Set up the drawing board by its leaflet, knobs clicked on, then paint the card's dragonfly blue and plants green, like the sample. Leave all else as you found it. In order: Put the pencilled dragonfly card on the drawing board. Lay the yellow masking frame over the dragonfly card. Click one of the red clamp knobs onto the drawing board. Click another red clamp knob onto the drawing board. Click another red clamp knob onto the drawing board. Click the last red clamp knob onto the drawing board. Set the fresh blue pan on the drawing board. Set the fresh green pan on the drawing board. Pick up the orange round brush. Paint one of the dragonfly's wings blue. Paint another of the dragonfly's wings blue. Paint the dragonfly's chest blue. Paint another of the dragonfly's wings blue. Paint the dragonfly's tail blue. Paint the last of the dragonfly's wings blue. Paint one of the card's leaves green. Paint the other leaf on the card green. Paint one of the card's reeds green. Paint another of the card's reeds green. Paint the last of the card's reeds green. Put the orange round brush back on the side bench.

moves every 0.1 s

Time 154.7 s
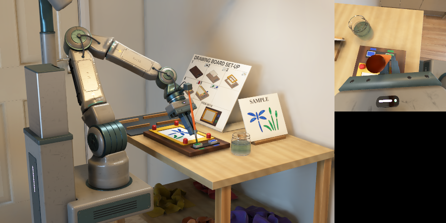C515 R524641703542581459430500428006e417559725

R503501502
R495501494
R497500497
R506501505
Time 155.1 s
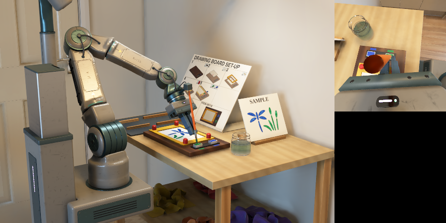C515 R523641703542581459430500428006e417559725

R503501502
R494501494e494498493
R495500496e497497493
R504500506
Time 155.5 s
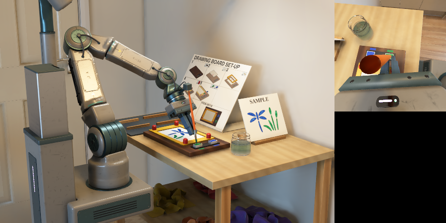C515 R523641703542581459430500428006e417559725

R507495520
R503491531
R499491543
R499497552
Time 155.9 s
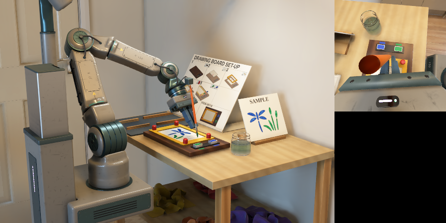C515 R524639717542581459430500429006e418561728

R500503553
R499507548
R499509540
R499510532
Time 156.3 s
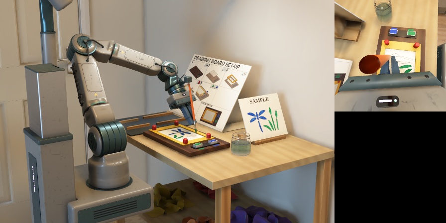C515 R524641734542581458430499429006e418567736

R500509518
R500508506
R500505500
hold
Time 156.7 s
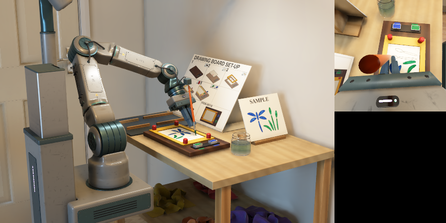C515 R524644738542581459430500429006e419569739

hold
R498501497
R496501495
R494501493
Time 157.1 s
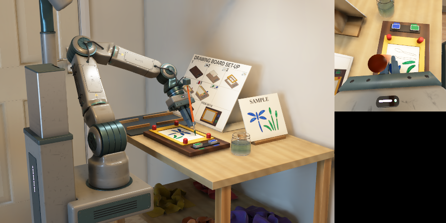C515 R523644738542581459430500428006e418569739

R493501493
R491501493
R490501494
R490501495
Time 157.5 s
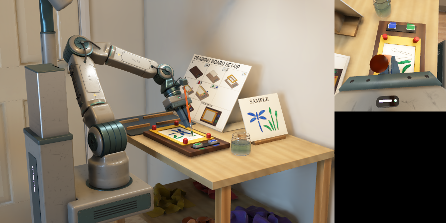C515 R520644735543581459430500428006e415569736

R491501497
R497501502
R504501506
R509501508
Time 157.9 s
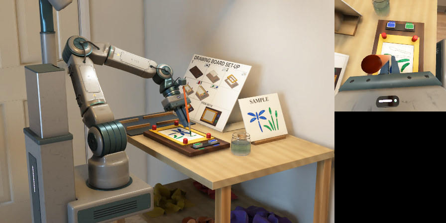C515 R520644737542581458430499429006e414569737

R510501507
R512501506
R512501504
R504501499
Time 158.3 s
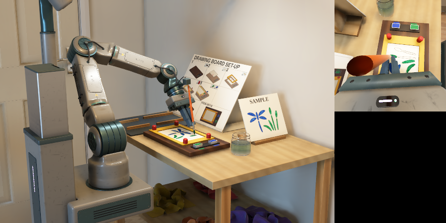C515 R523644739541581458430499429006e418570739

R495501495
R490501492
R491501493
R494501496
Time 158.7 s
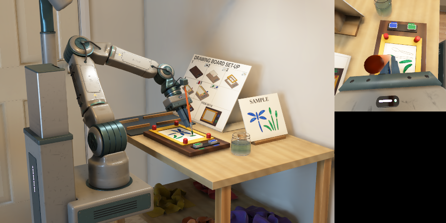C515 R521644737543581459430500428006e415569737

hold
hold
hold
R499498499
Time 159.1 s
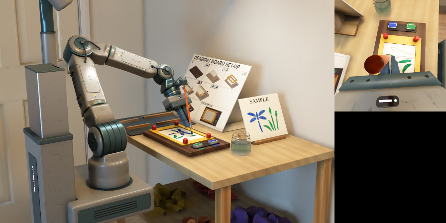C515 R520644736542581459430500428006e415569737

R498496497
R492495490
R484496483
R480498479
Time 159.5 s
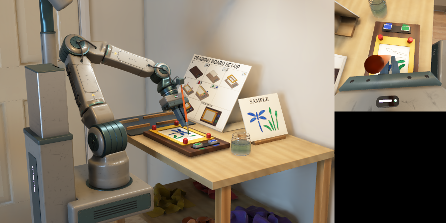C515 R517643733542581459430500428006e412567733

R479499478e481495479
R480501478
R481502479
R488505487
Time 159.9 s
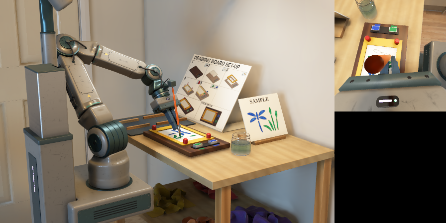C515 R508643723542581459430500428006e404566725

R496505495
R503504501
R507502504
R510501505
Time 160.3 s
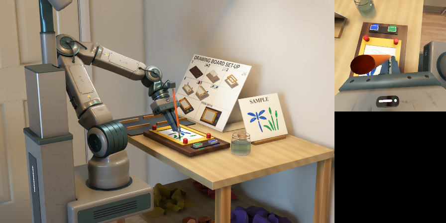C515 R508644723542581458430499429006e404566726

R511501506
R511501506
R512501506
R512501505
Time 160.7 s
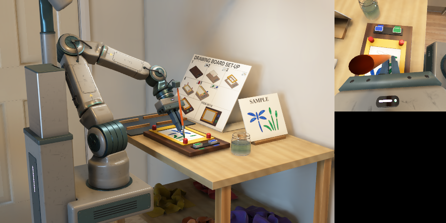C515 R513644726542581458430499429006e408566729

R512501504
R512501504
R511501504
R503501501
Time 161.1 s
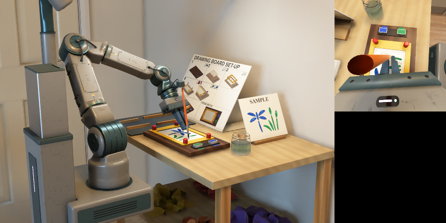C515 R517644727541581458430499429006e412566731

R494501497
R488501495
R488501495
R489501495
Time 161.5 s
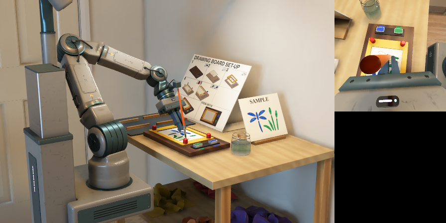C515 R514644726543581459430500428006e409566729

R489501495
R490501495
R491501495
R494501497
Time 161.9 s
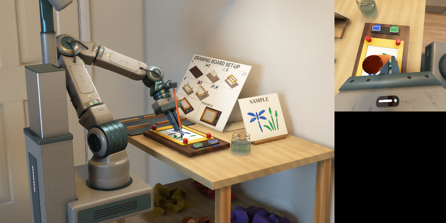C515 R510644724542581459430500428006e405567727

hold
hold
R504488498
R510475495e507489490
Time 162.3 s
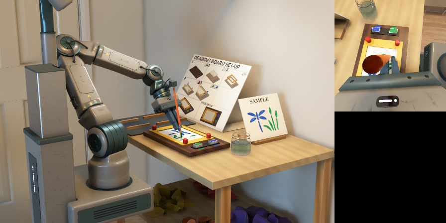C515 R510641723542581459430500429006e405566726

R521468490501500501500
R532469485501500501500
R544476480502500501500
R551484476502500502500
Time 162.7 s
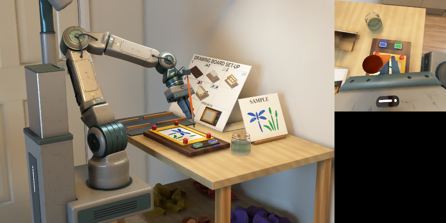C515 R524630717540583461430500429006e415559723

R555490475502500502500
R555491475502500502500
R555492475502500501500
R554493475502500501500
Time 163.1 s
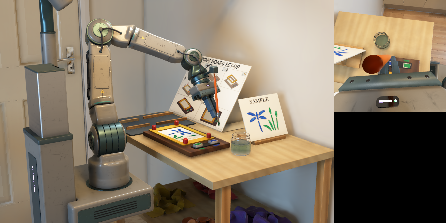C515 R547627706537585463430500429006e438552721

R550495478502499501500
R544497481502499501500
R536499484
R528501488
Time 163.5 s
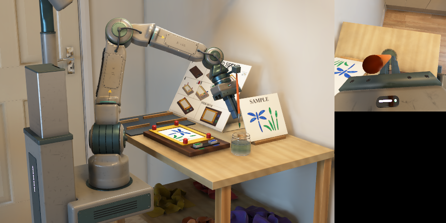C515 R563626698536587465430500429006e456551719

R516502494
R506501498500500500500
hold
hold
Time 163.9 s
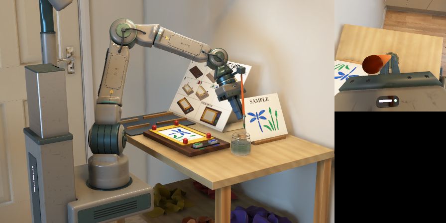C515 R566626697536587465430500429006e460552719

R500509500
R500518500
R501526500
R502529499
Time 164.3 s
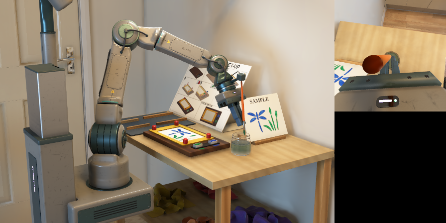C515 R566634697536587465430500429006e462553721

R501530498
R501528499
R500521500
R500513500
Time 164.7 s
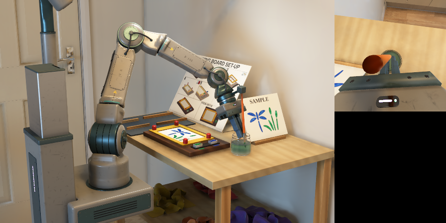C515 R567644697536587465430500429006e466556725

hold
R500499500
R500489501
R500478501
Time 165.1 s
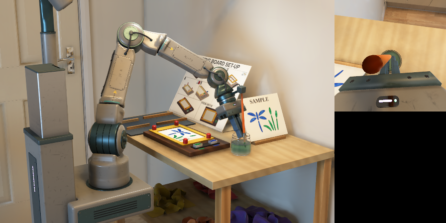C515 R567643697536587465430500429006e465556725

R499470501
R499467501
R498468501
R496471501
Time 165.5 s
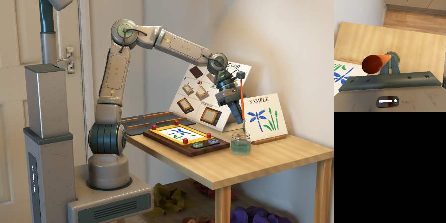C515 R566630698536587465430500428006e461553720

R483482503499500499500
R469492504
R456502505498500498500e456497500
R451507505497500497500
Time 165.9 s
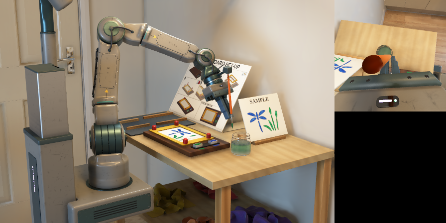C515 R553626699538585464430501428006e449550717

R448512507496500497500
R447515506496501497500
R453519505497501498500
R460522505
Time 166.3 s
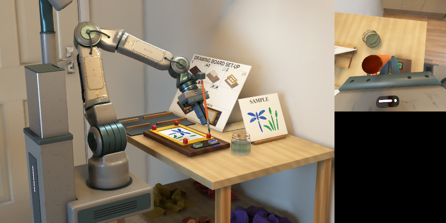C515 R534632702542582460430500428006e427554722

R469523503499500500500
R475523503499500499500
R484518502
R493512501
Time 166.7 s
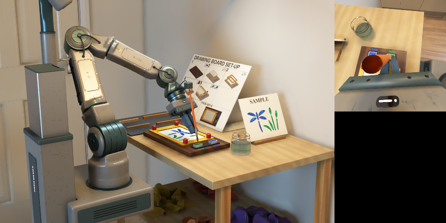C515 R524641703543580459430500428006e418559725

hold
R500502500
hold
hold
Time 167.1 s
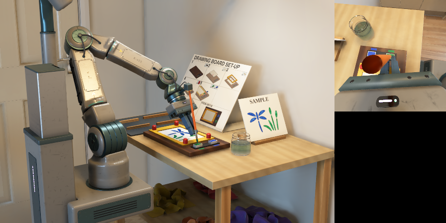C515 R524642703543581459430500428006e418559725

R503500502
R504501503
R499501499
R493500493
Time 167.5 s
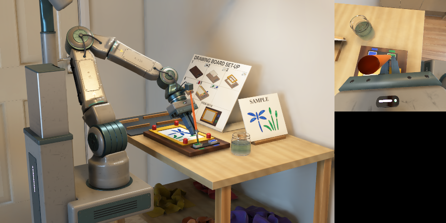C515 R524642703543580459430500428006e418559725

R498500498
R506501505
R503501503
R494501495e496497492
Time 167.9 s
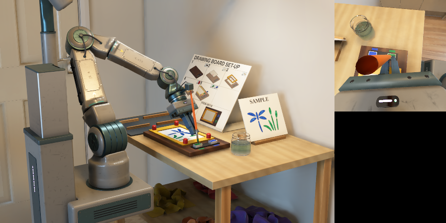C515 R524642703543580459430500428006e418559726

R497500497e500496494
R506501505e508498501
R503501502e504500501
R494501494e494500496
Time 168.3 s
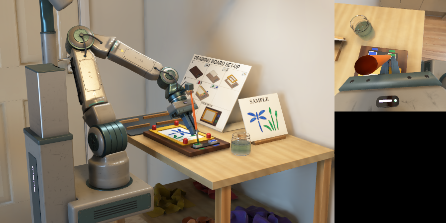C515 R524642703543580459430500428006e419559725

R495500496
R502500506
R496495519
R481490529
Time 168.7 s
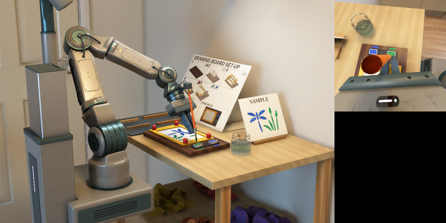C515 R522640707542581459430500428006e417559725

R467493538
R462502543
R466509539500500501500e473515499
R473511530
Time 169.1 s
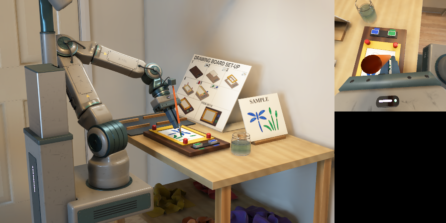C515 R508641723543580459430500428006e403566725

R485511516
R494510506
hold
hold
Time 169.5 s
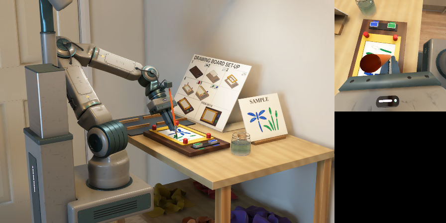C515 R505644726542581459430500428006e401568725

hold
R500501500
R500502500
hold
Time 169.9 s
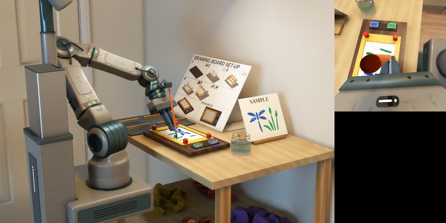C515 R505644726542581459430500428006e401568725

hold
hold
R504502502
R507501504
